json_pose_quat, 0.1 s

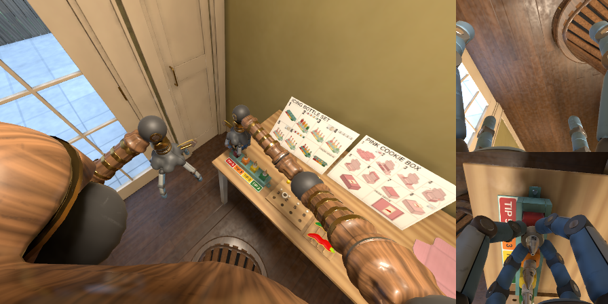R 677 136 105, -1 1 -100, 33 -94 -1, 30, tips 0 -24 179, 24 -5 179, 5 25 179, -24 3 178. L 365 341 268, -1 0 -100, 0 -100 0, 195, tips 0 110 179, 110 0 179, 0 -110 179, -110 0 179. Base. Camera 104 25 935, 53 16 -83, 29 -96 0
{"right": {"position": [0.677, 0.136, 0.105], "rotation": [0.006, -0.986, -0.169, 0.002], "gripper": 0.030, "thumb": [0.000, -0.024, 0.179], "index": [0.024, -0.005, 0.179], "middle": [0.005, 0.025, 0.179], "ring": [-0.024, 0.003, 0.178]}, "left": {"position": [0.365, 0.341, 0.268], "rotation": [0.001, 1.000, 0.000, -0.003], "gripper": 0.195, "thumb": [0.000, 0.110, 0.179], "index": [0.110, 0.000, 0.179], "middle": [0.000, -0.110, 0.179], "ring": [-0.110, 0.000, 0.179]}, "base": [0.000, 0.000, 0.000]}

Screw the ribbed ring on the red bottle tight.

{"right": {"position": [0.676, 0.136, 0.105], "rotation": [0.006, -0.987, -0.158, 0.003], "gripper": 0.032, "thumb": [0.000, -0.026, 0.179], "index": [0.026, -0.004, 0.178], "middle": [0.004, 0.027, 0.179], "ring": [-0.026, 0.002, 0.178]}, "left": {"position": [0.365, 0.340, 0.268], "rotation": [0.001, 1.000, 0.000, -0.002]}}
